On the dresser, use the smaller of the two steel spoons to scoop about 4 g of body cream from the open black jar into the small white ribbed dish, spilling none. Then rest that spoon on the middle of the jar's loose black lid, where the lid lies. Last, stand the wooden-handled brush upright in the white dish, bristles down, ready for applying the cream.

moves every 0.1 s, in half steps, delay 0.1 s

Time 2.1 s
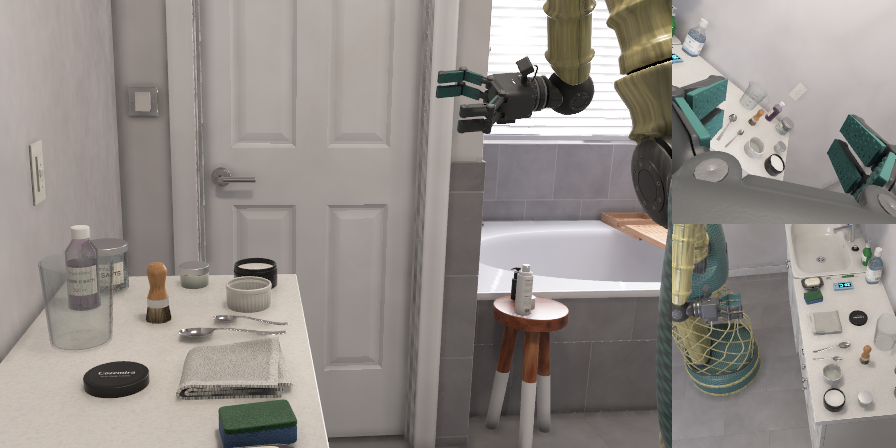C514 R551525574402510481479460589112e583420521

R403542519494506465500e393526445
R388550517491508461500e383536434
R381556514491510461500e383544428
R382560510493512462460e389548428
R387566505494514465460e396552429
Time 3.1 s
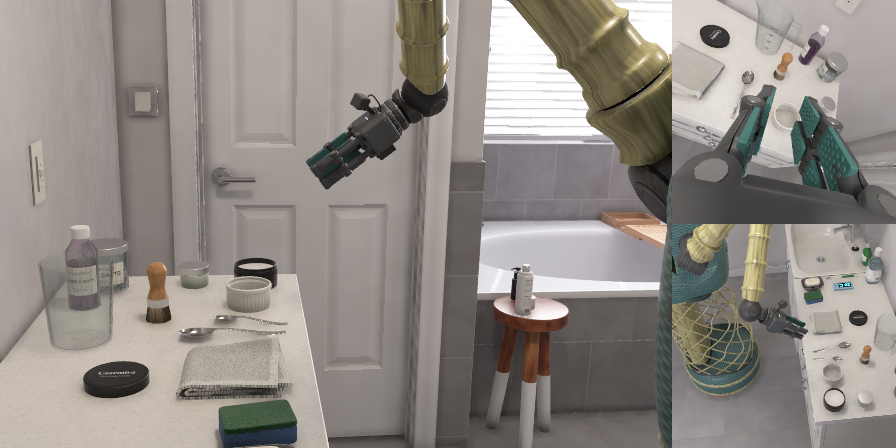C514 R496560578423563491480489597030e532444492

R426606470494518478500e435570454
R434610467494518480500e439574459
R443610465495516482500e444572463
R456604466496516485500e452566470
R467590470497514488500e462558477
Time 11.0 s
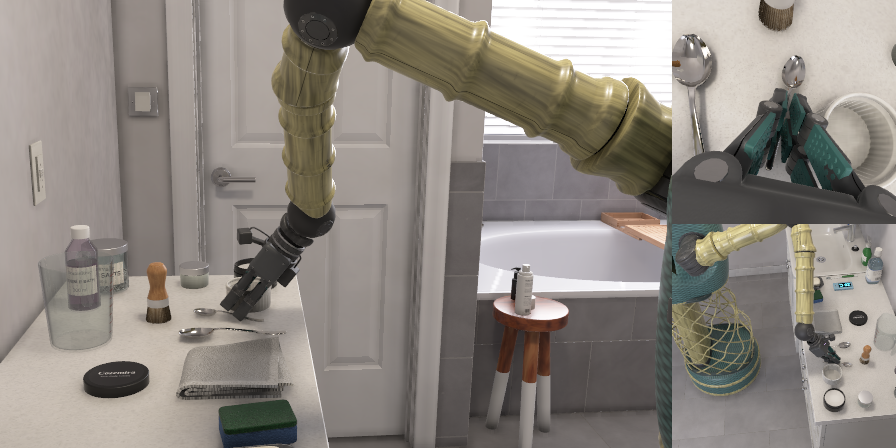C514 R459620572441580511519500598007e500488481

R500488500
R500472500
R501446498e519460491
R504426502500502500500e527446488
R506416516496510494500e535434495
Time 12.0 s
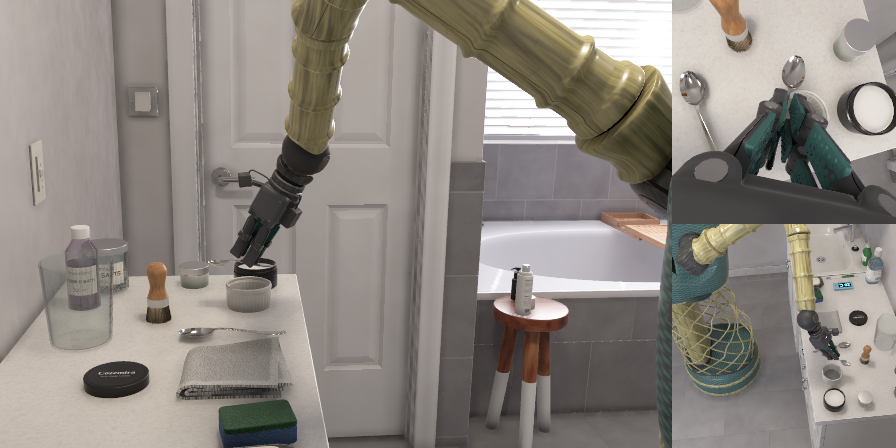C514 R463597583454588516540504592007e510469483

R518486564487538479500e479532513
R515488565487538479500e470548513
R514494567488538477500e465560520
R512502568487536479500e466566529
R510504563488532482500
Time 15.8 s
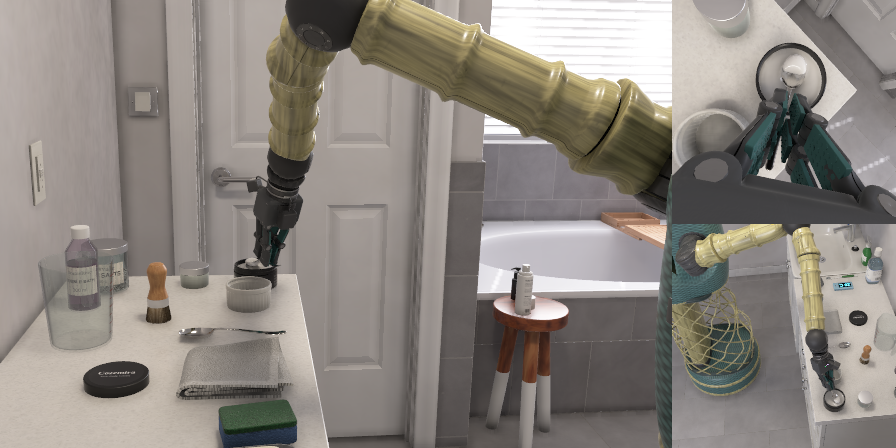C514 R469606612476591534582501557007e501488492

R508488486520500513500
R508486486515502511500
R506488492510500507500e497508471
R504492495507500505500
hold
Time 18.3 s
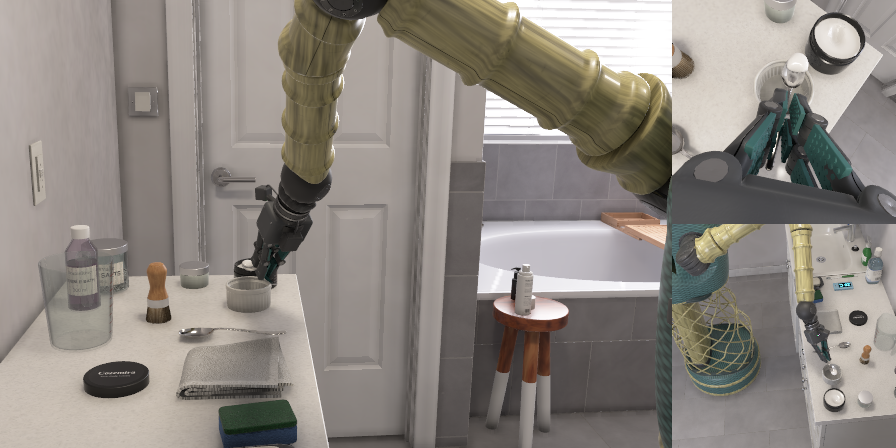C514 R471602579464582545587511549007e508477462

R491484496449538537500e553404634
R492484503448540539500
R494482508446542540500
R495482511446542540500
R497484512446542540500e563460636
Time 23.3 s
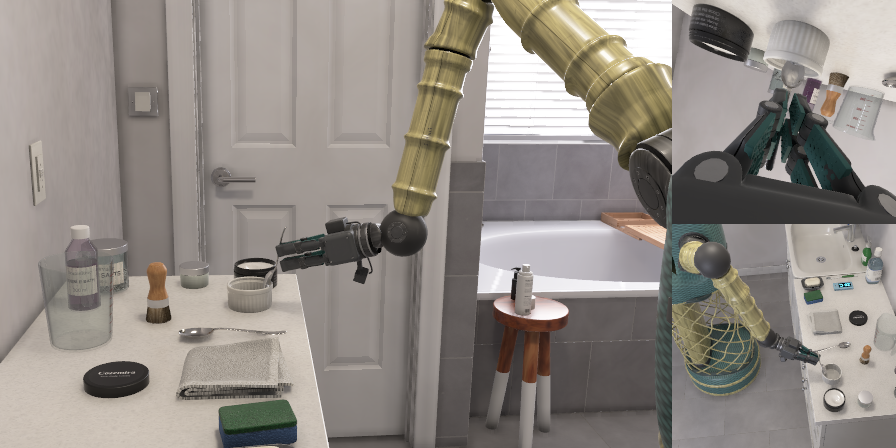C514 R482599583409530529470500405007e567466578

R500480500
R493480501
R484484502
R478486506
R475492507
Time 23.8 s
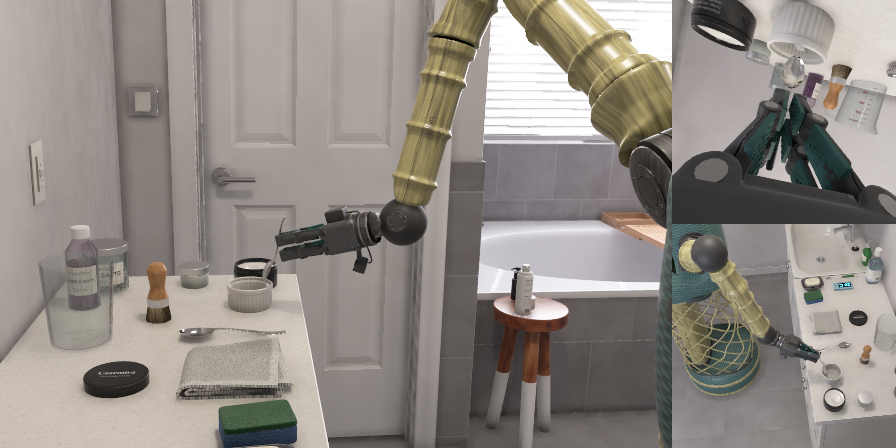C514 R481595583409530529470500405007e569462576

R475494507
R481496505
R486498503e491502496
hold
hold
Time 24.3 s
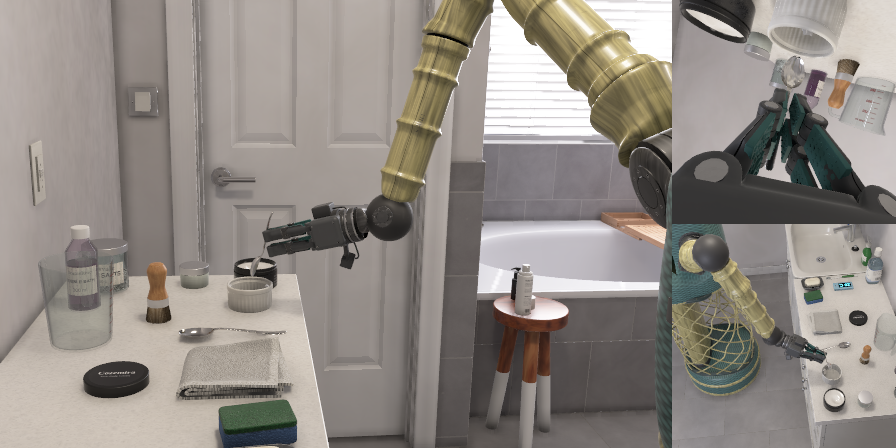C514 R475594585409530529470500405007e567463575

hold
hold
hold
hold
hold
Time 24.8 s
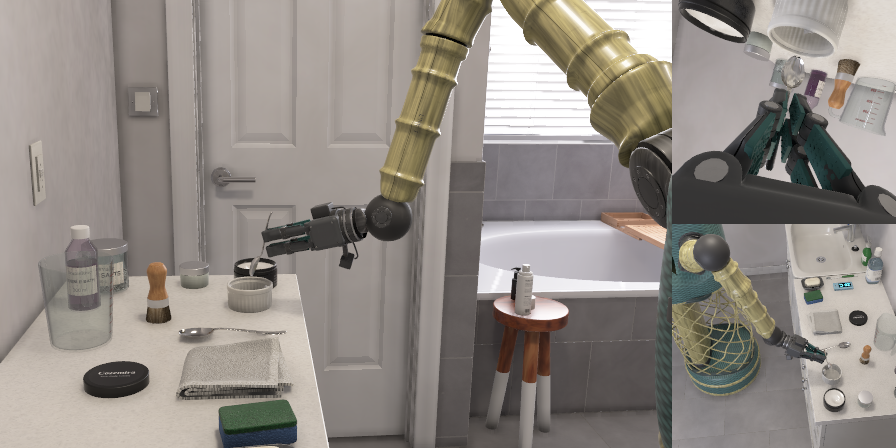C514 R475594585409530529470500405007e567462575

hold
hold
R498498490510494502500
R494498478521486502500
R491498461539476501500e454506476
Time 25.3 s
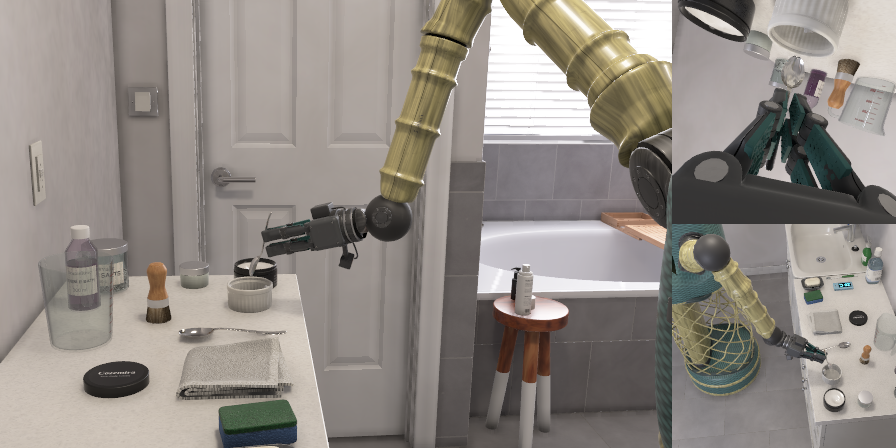C514 R475594585408529528472502404007e566463575

R487500449553466503500e435508463
R484500441559460504500e428512456
R483502438564458504500e424512450
R484504441564458504500e424512445
R485508443564458504500e424512439
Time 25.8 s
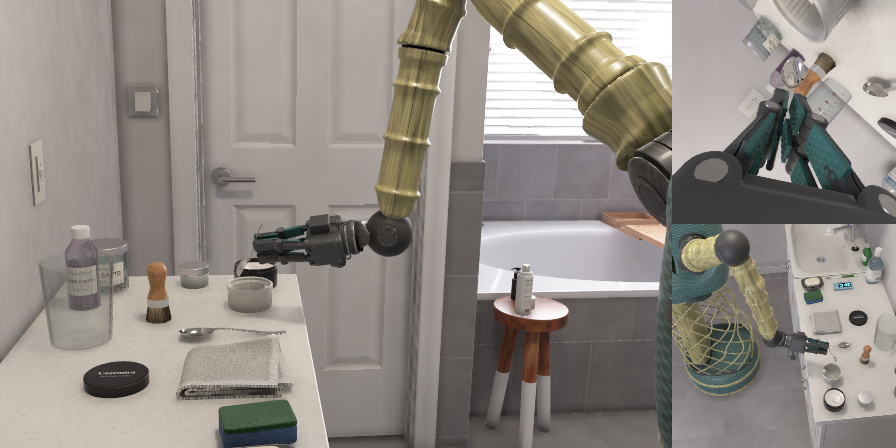C514 R471594572402517509500547412007e550465565

R485510443566458504500e425512431
R483510445566458504500e427512423
R480510446564458504500e429510417
R479510447564458504500e432510410
R479512447564458504500e434510402
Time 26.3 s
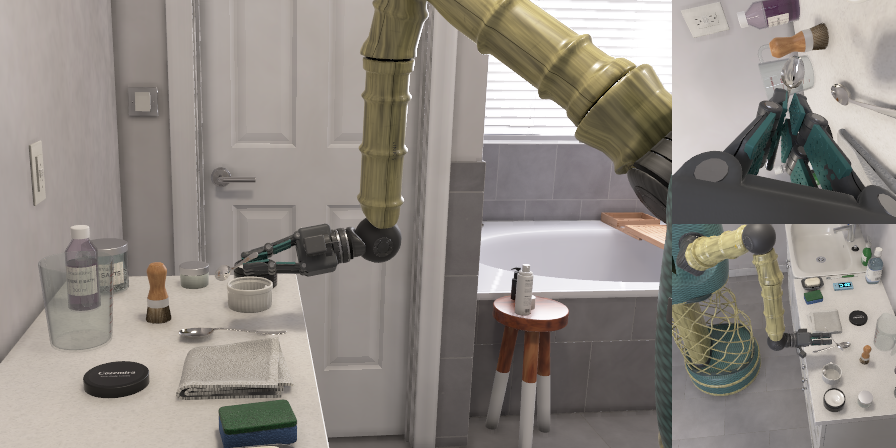C514 R467596558404517480524588459007e530468546

R477514447564458504500e439510395
R476514446566458504500e444510388
R471514446566458504500e449512382
R467514444564460504500e454514374
R466516444564460504500e461516368
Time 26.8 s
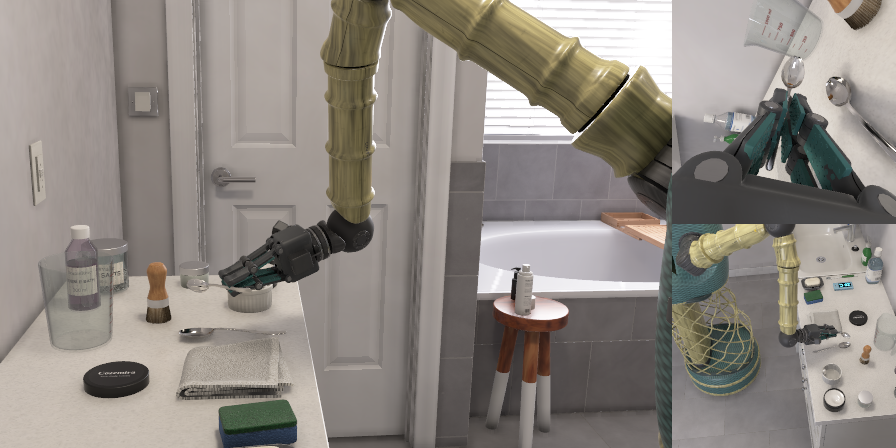C514 R460600544416534458524593527007e514471517

R463518438564458504500e466520361
R458516436564460504500e474524354
R455518433566460504500e482528346
R454516430566460504500e492532346
R452514429566458504500e502536344
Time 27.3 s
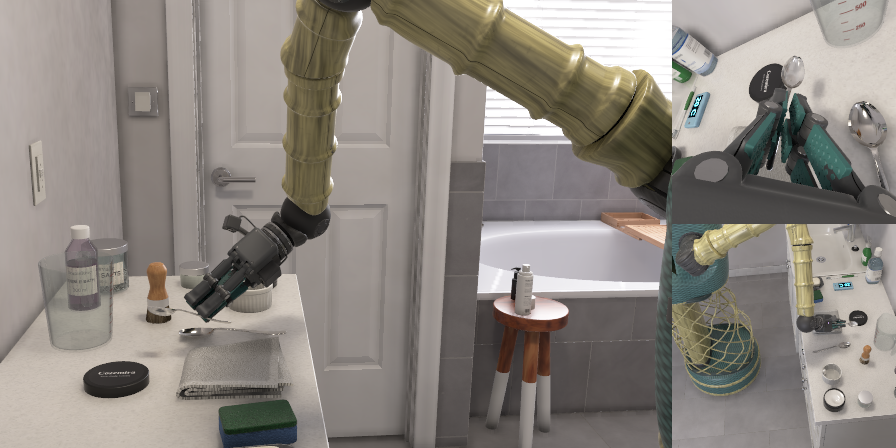C514 R449605528431558456499560580007e506477479

R452512429564460504500e514524367
R454508434559462504500e525490417
R462504447550468504500e529464463
R473502462535478504500e524462491
R484502478522488501500e515472505
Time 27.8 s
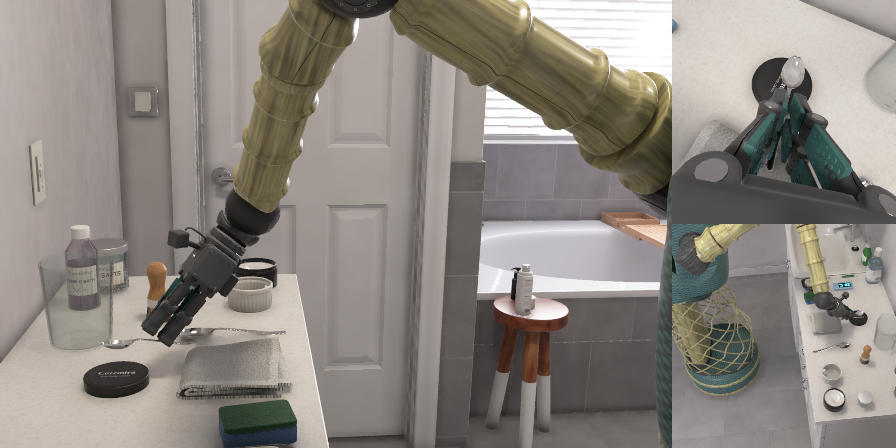C514 R437608511443577471465509593007e510479452

R492500488509494500500e508482508
hold
hold
hold
R500498500
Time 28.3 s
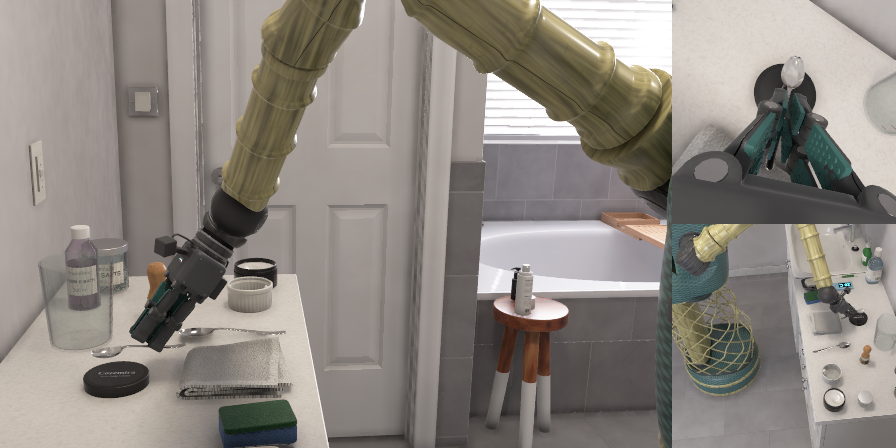C514 R435609507444579475459500591007e512475452

hold
hold
R499498502
hold
hold
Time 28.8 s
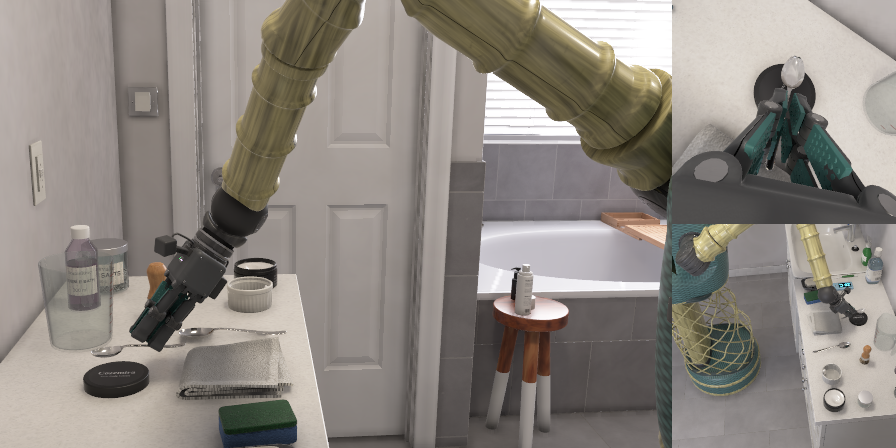C514 R435609507444579475459500591007e511475452

hold
R495504496
R488510493
R479518489
R475522487
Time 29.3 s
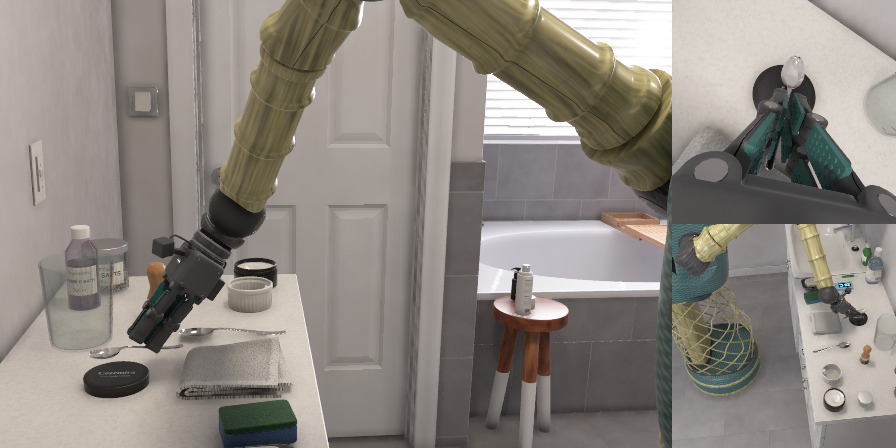C514 R433610507444579475459500591007e511475453

R481522489503500499500
R488518493
R495512496500500500500
R498508499
hold
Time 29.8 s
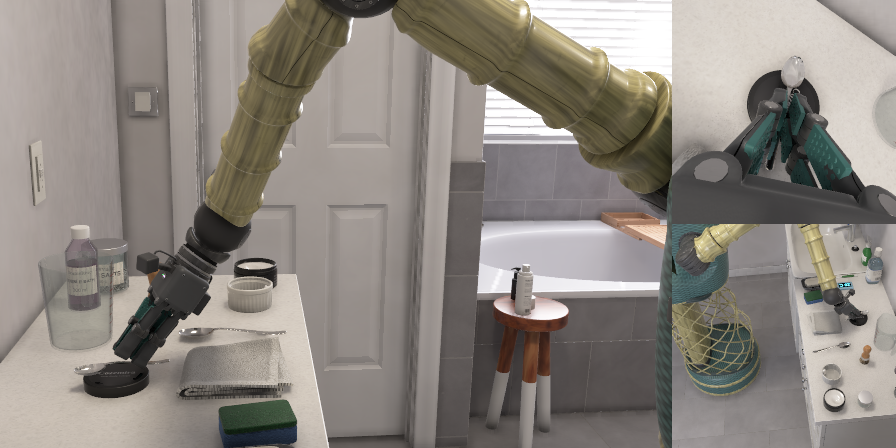C514 R429615505445580476459500591007e509480453

hold
hold
R501498498500500500540
R500500500500500500540e501504494
R500500500500500500540
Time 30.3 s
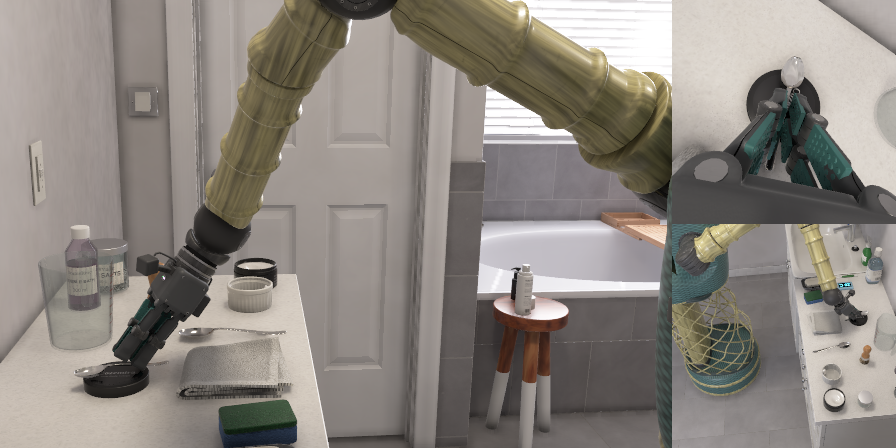C514 R429615505445580475459500591011e508480453

R501500498500500500533
hold
hold
R500498500
R504486502
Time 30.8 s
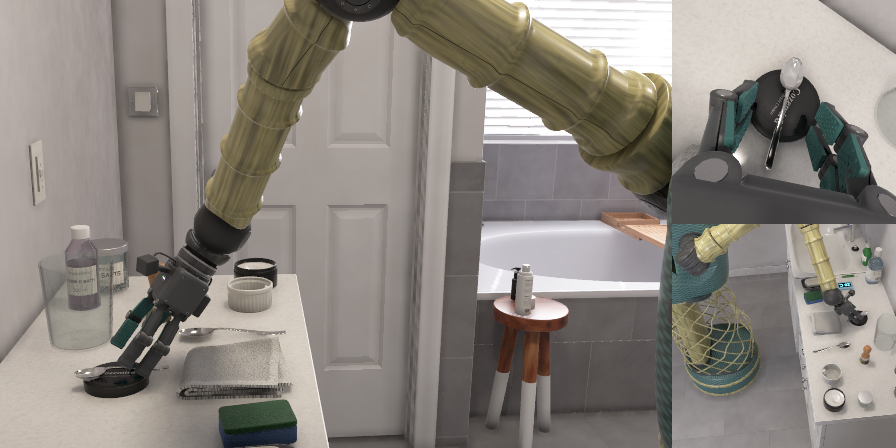C514 R429615505445580475459500591066e508481452

R507470505e515462522
R512444514500504500500e527434538
R514426528500508500500e536430528
R512422549500518500500e535442515
R506428566500528500500e530454511
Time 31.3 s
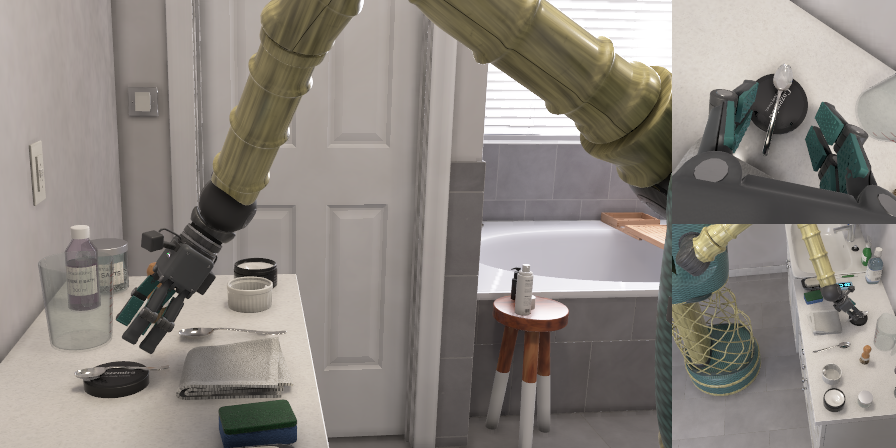C514 R431605508444579477462500593066e514469457

R503438580499534502500e522464514
R503450584499536502500e515474515
R499462587501536503500e508484517
R498472586502536501500e502492520
R497480588502536501500e497498523
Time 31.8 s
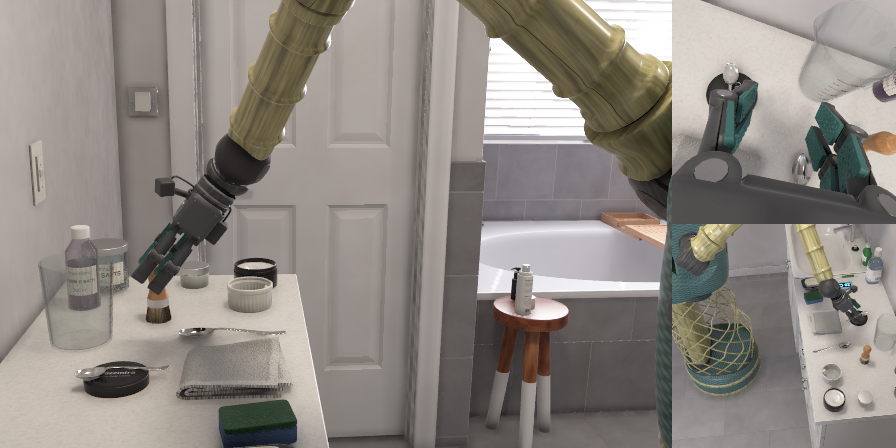C514 R432590529439579494491500600065e519460461

R499486589501536503500e493502525
R500494590499536502500e488508528
R499496589499536502500e487512529
R497498582502532501500e487512529
R498502571502528501500e488512528
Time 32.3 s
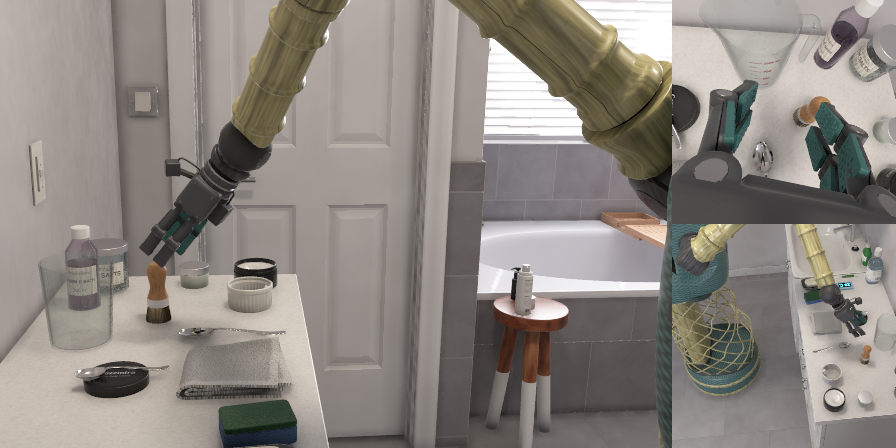C514 R432586553439578515524501597065e517461469

R498500549502520501500e490510518
R501502529502512501500
R500498511
hold
hold
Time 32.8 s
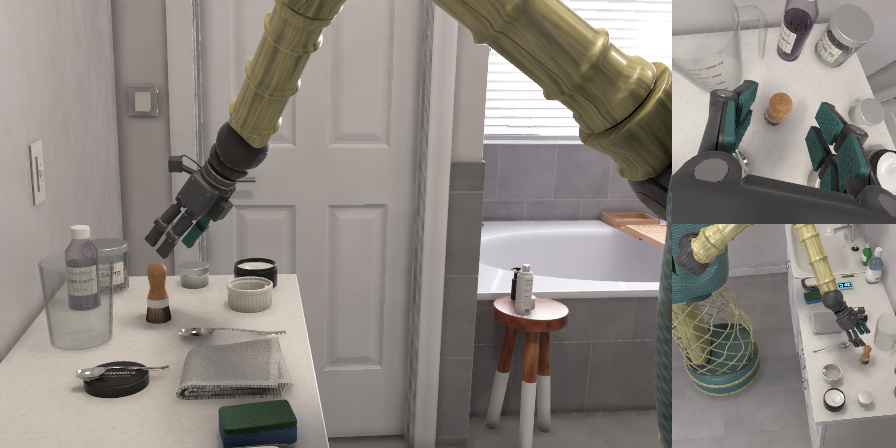C514 R431587565442578525539500592066e515463474

hold
hold
hold
hold
R501500498
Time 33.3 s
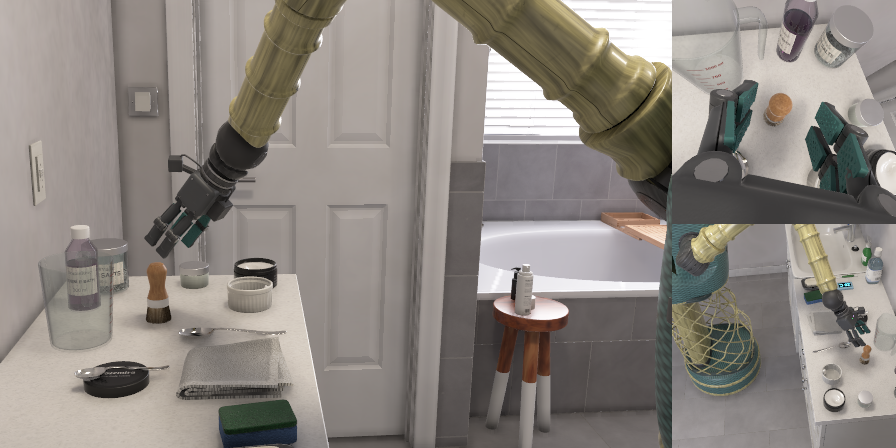C514 R431587565442578525539500592066e515463474

hold
hold
hold
R493508501
R488516503
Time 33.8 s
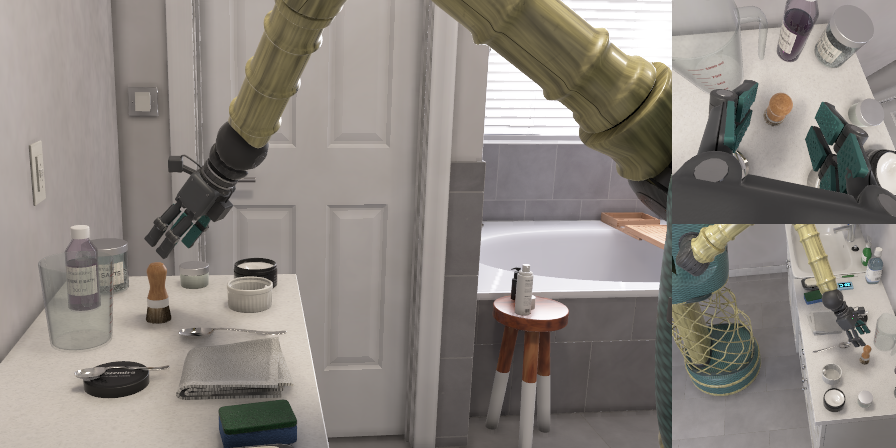C514 R431587565442578525539500592066e515463474

R480528506
R476536511
R473540512e474538515
R473538512e475540513
R474534509e477536512
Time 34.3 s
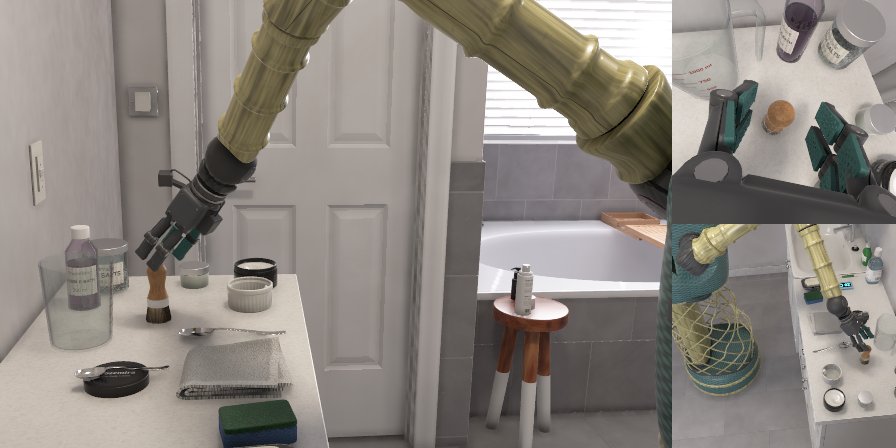C514 R426595567442578525539500592066e510470478

R480528506e482530512
R485520504e486522507
R490512502
R496504500
hold
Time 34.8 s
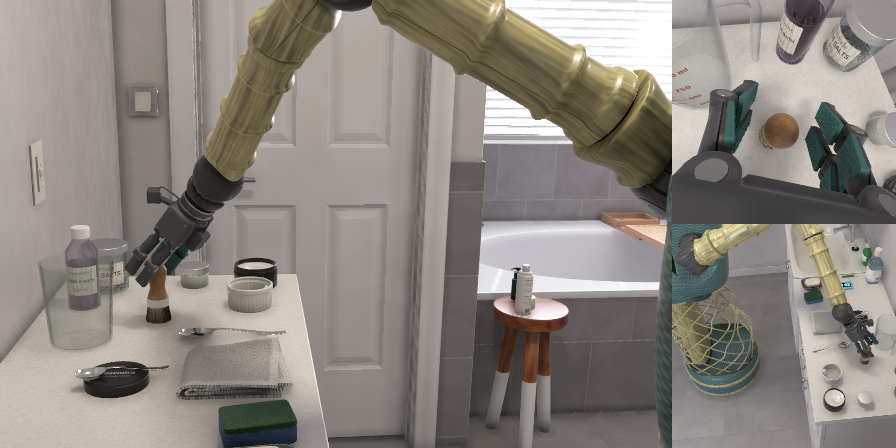C514 R420602569442578525539499592066e506477480

hold
hold
hold
R500500500500500500460
R502498501500500500460
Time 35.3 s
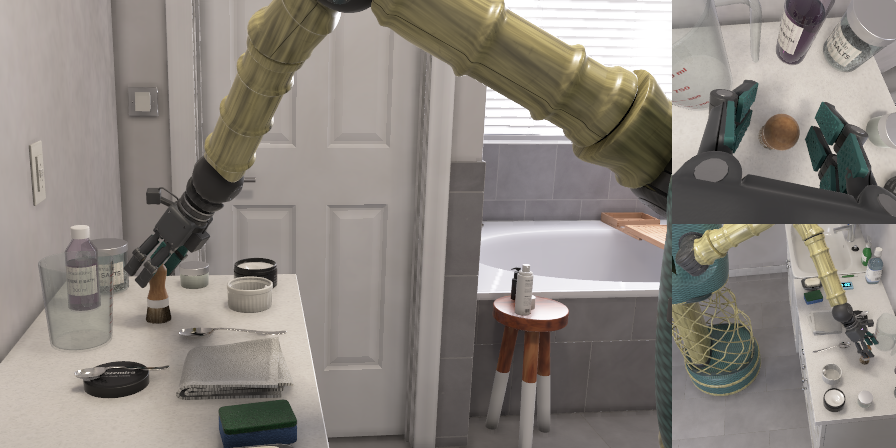C514 R420602569442578525539499592066e506477480

R503498499500500500462
R501498498
hold
hold
R501492498
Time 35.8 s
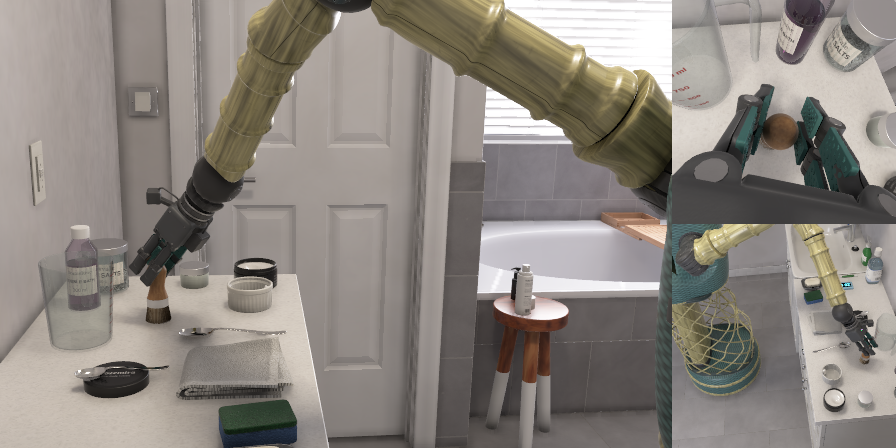C514 R420602569442578525539499592034e506477480

R501482498
R503462499
R504440502e526456505
R515428506500502500500e532450503
R534432517500506500500e534450502
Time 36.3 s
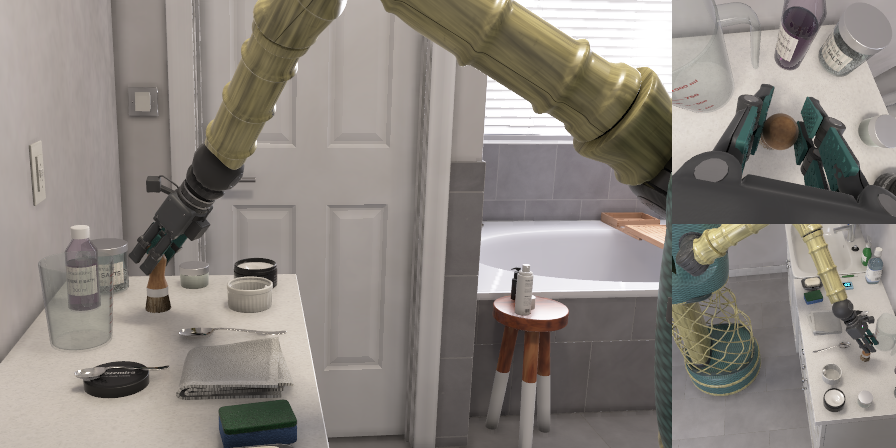C514 R421595569442578525539500592034e509471481

R553452529500508500500e529460504
R569480541500510500500e518472508
R576500546500510500500e510484511
R578504547500510500500e507492509
R579506545500510500500e505494509
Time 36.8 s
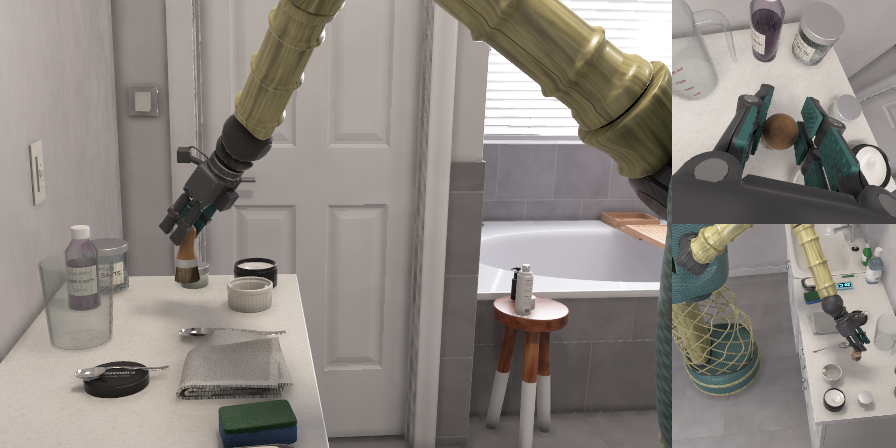C514 R435585577444577529545500589034e516461482

R579504545500510500500e502496510
R576504541500510500500e502496510
R567504538501510498500e502498510
R551504529501508498500e500498509
R535502520e499500506
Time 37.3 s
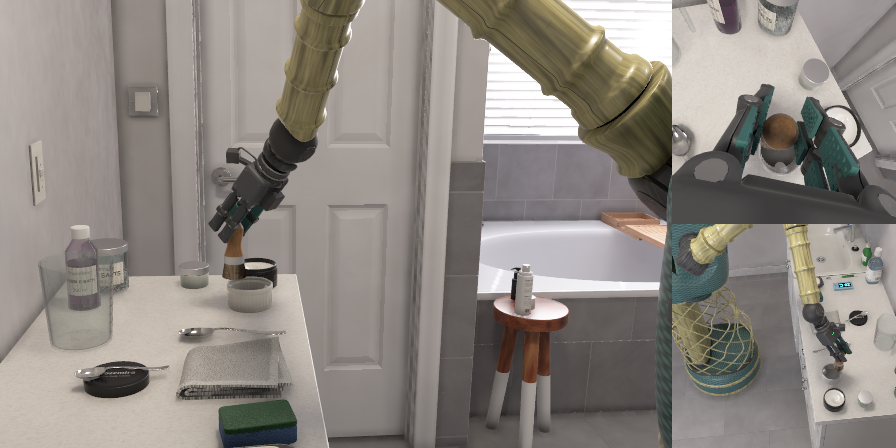C514 R455586589446577534553500585034e516460485

R519500511500504500500
R507498503
hold
R501498498
hold
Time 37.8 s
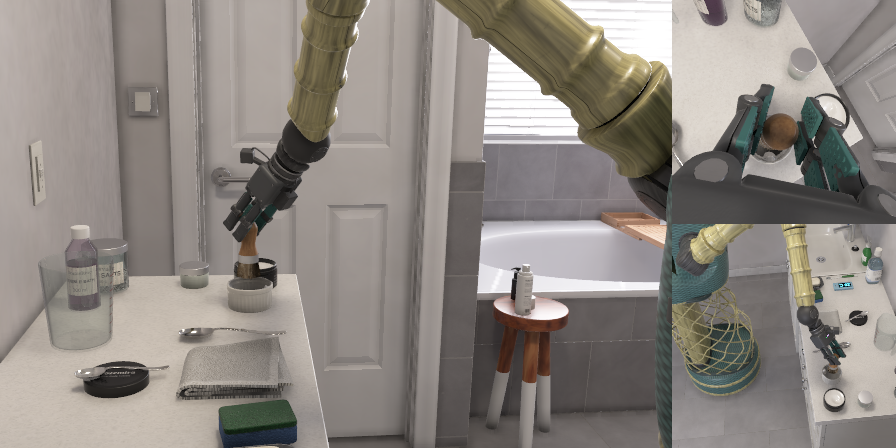C514 R460587592448578535556500583034e516460486

R500504500
R500512500
R501524498
R501534498
R501538498
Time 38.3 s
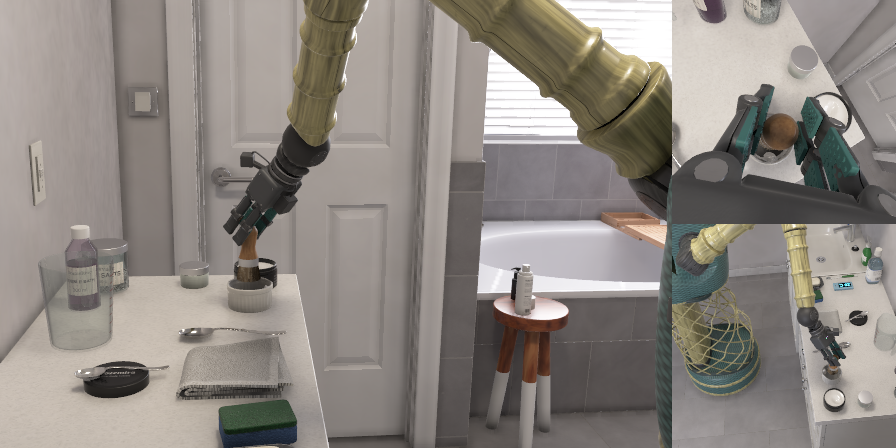C514 R460590592448578535556500583034e515463486

R501538498
R501532498
R501522498e484524497
R501512498e490516498
R501506498e496508498
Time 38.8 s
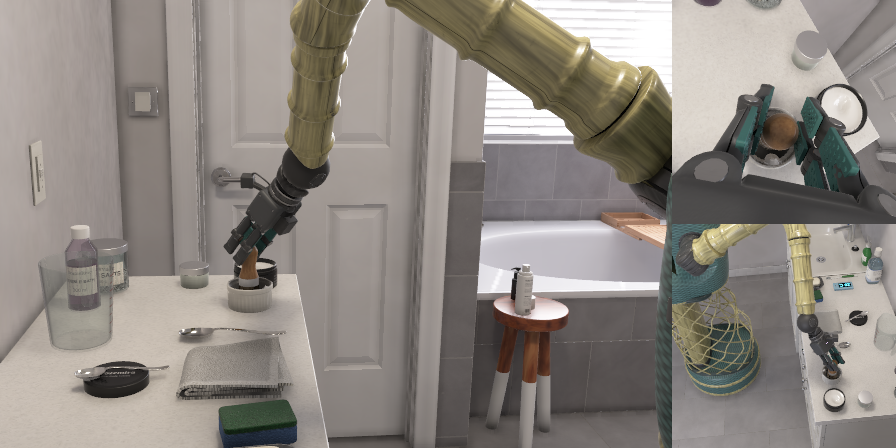C514 R460599592448578535556500583034e509470486

Re498504499
hold
hold
hold
hold
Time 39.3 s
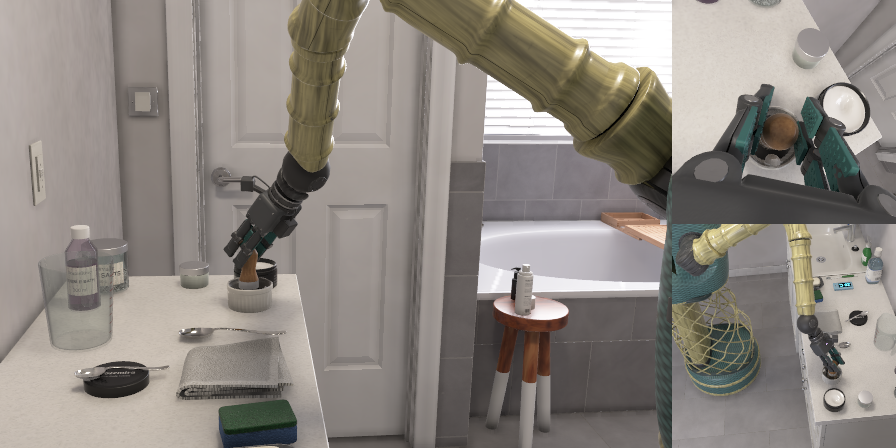C514 R460600592448578535556500583034e509471486

R500498500500500500536
hold
hold
R501500498
hold
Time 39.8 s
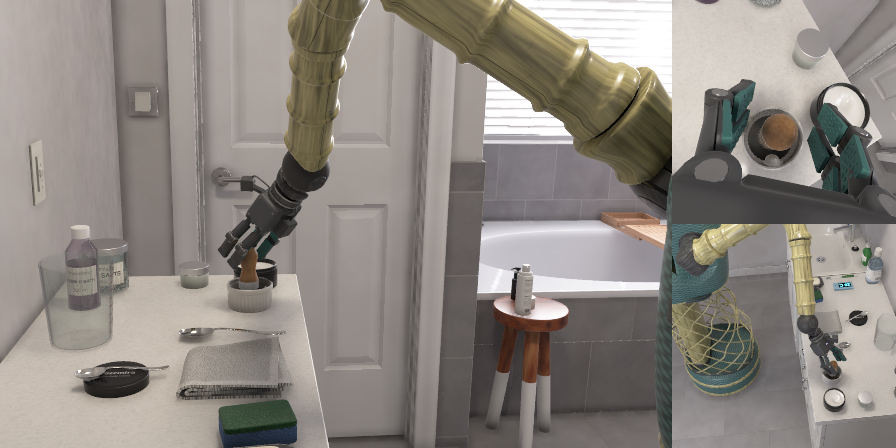C514 R460600592448578535556500583070e509471486

hold
R503494497
R509484493
R522468485
R534448478
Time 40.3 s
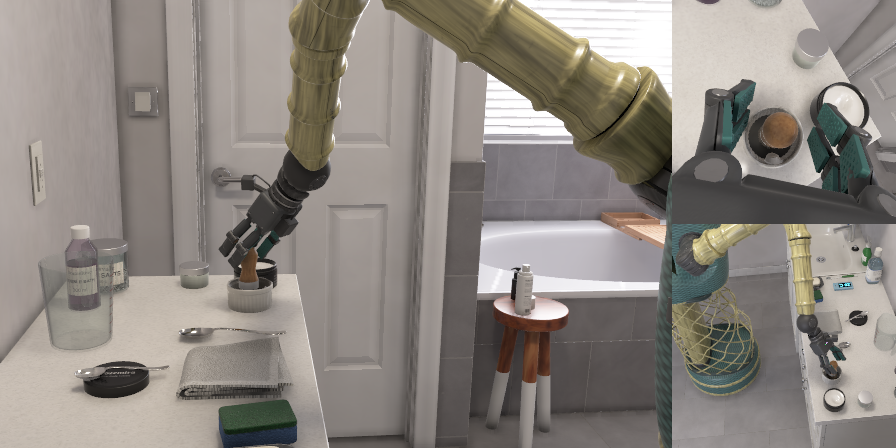C514 R461599591448578535556500583070e510470485

R542430473e544440469
R546420470e554432465
R543420471e560428472
R539424475e560430476
R529440482e551446483
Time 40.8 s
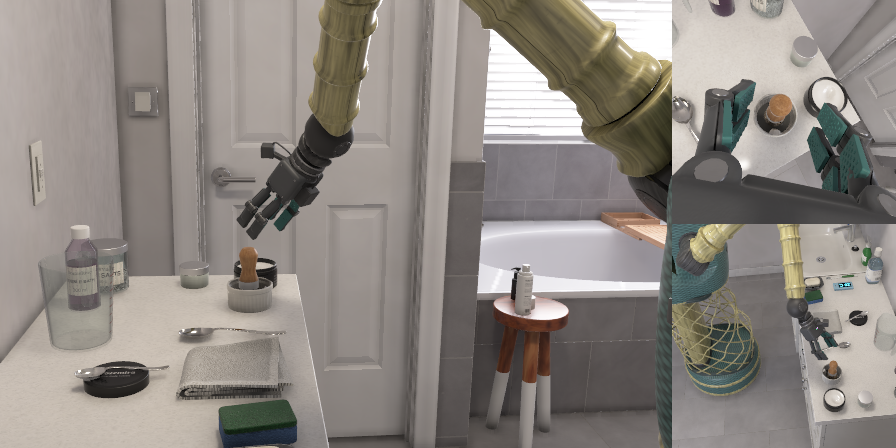C514 R471581584447577535556500583070e522454477

R519460486
R510480491
R503492497
hold
hold
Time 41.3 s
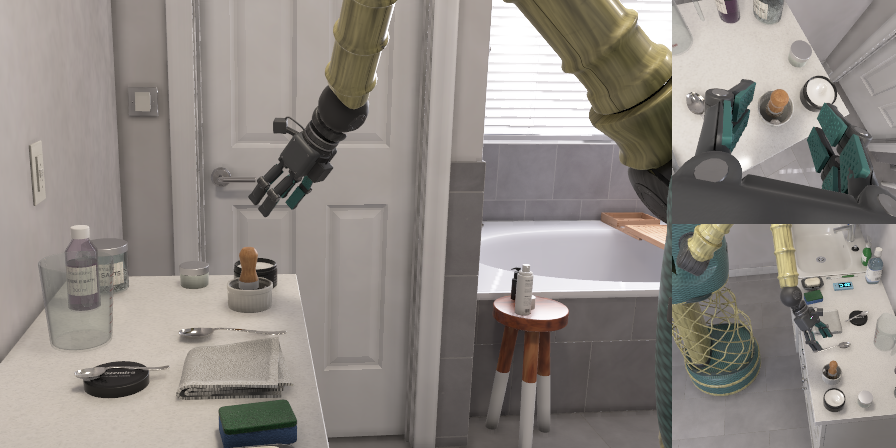C514 R476572581448578535556500583070e530446474

hold
hold
hold
hold
hold
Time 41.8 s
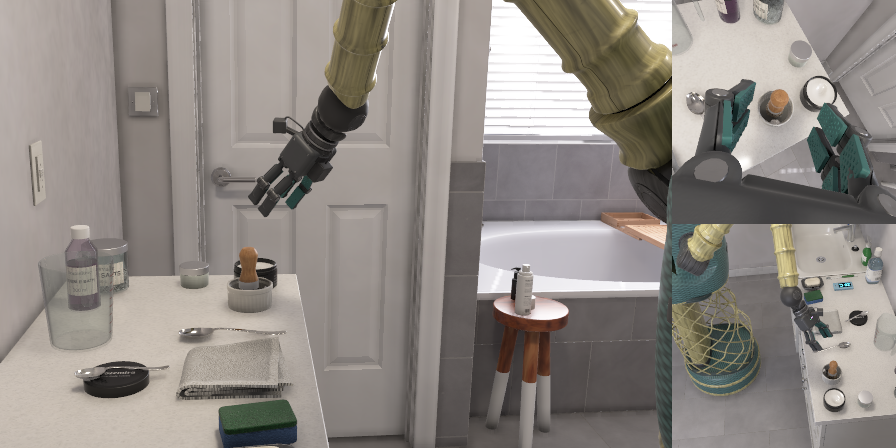C514 R476572581448578535556500583070e530446474

hold
hold
hold
hold
hold
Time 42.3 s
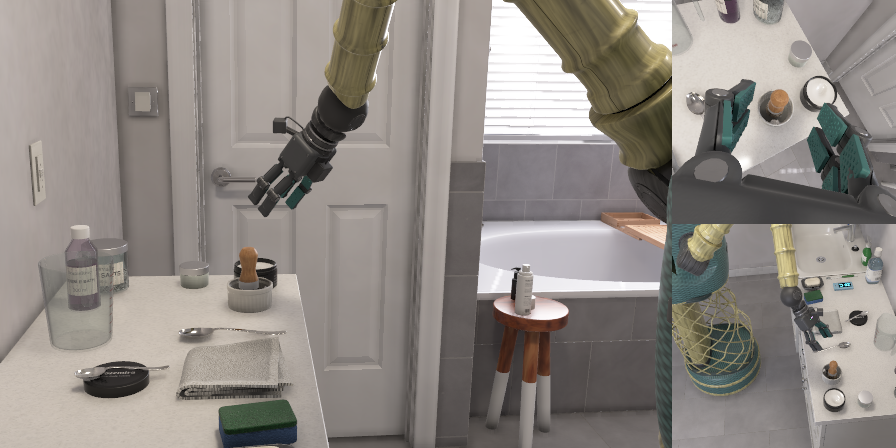C514 R476572581448578535556500583070e530446474

hold
hold
hold
hold
hold
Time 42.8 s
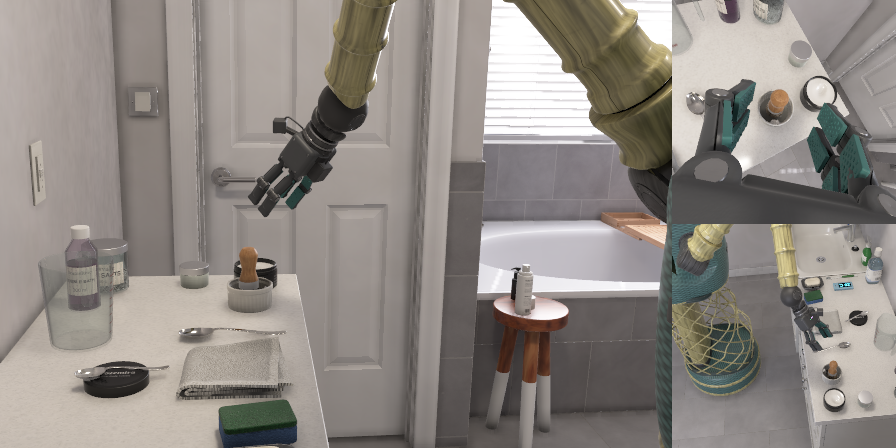C514 R476572581448578535556500583070e530446474

done
